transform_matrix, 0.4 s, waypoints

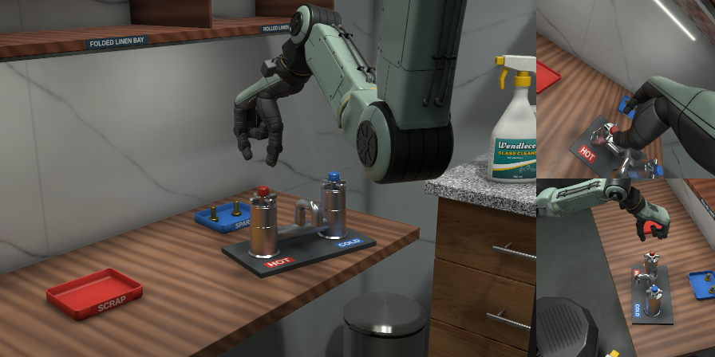R 474 -285 215, 0 1 -100, 95 -30 0, 28, tips 20 22 149, 20 86 150, 8 52 90, -13 48 80. Camera -122 720 517, 48 -83 -29, -87 -49 -1
matrix: 0.302 0.953 0.002 0.474 0.953 -0.302 0.009 -0.285 0.009 0.000 -1.000 0.215; gripper: 0.028; thumb: 0.020 0.022 0.149; index: 0.020 0.086 0.150; middle: 0.008 0.052 0.090; ring: -0.013 0.048 0.080

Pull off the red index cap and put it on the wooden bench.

matrix: 0.312 0.950 -0.001 0.473 0.950 -0.312 0.000 -0.291 0.000 -0.001 -1.000 0.214; gripper: 0.022; thumb: 0.020 0.027 0.148; index: 0.020 0.083 0.150; middle: 0.008 0.052 0.089; ring: -0.013 0.048 0.079
